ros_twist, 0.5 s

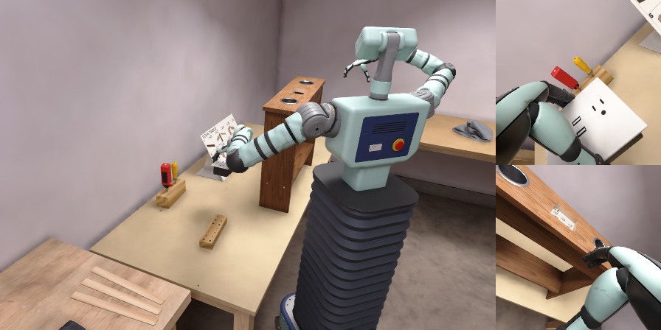R 441 -224 1376, 1 -3 -100, 85 53 -1, 81, tips 13 -21 98, 18 99 98, 3 100 99. L 439 439 997, 0 0 -100, -61 -79 0, 81, tips 13 14 102, 17 -89 104, 4 -75 106. Base. Camera -983 826 1787, 83 -30 -47, -32 -95 4

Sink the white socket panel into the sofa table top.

right_twist: {linear: {x: 0.000, y: 0.000, z: 0.000}, angular: {x: 0.00, y: 0.00, z: 0.00}}
right_gripper: {position: 0.081}
right_thumb: {thumb_x: 0.000, thumb_y: 0.000, thumb_z: 0.000}
right_index: {index_x: 0.000, index_y: 0.000, index_z: 0.000}
right_middle: {middle_x: 0.000, middle_y: 0.000, middle_z: 0.000}
left_twist: {linear: {x: 0.003, y: 0.010, z: 0.069}, angular: {x: -0.01, y: 0.00, z: -0.11}}
left_gripper: {position: 0.068}
left_thumb: {thumb_x: 0.000, thumb_y: 0.000, thumb_z: 0.000}
left_index: {index_x: 0.000, index_y: 0.000, index_z: 0.000}
left_middle: {middle_x: 0.000, middle_y: 0.000, middle_z: 0.000}
cmd_vel: {linear: {x: 0.000, y: 0.000}, angular: {z: 0.000}}
